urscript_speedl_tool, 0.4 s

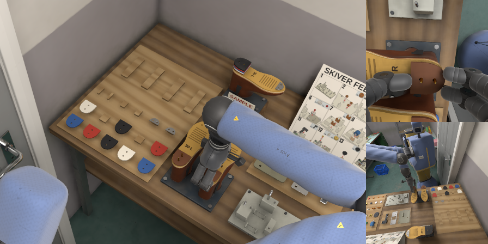R 183 1229 704, 0 100 0, -55 0 -83, 41, tips 0 -33 159, 15 31 160, -15 31 160. Base. Camera 1384, 6 81 59, 100 -8 0

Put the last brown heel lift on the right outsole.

speedl(in_tool([-0.001, 0.002, 0.022, 0.00, 0.00, 0.00]), a=5)
rq_move(211)
set_thumb([0.000, 0.000, 0.000])
set_index([0.000, 0.000, 0.000])
set_middle([0.000, 0.000, 0.000])
set_base([0.000, 0.000, 0.000])
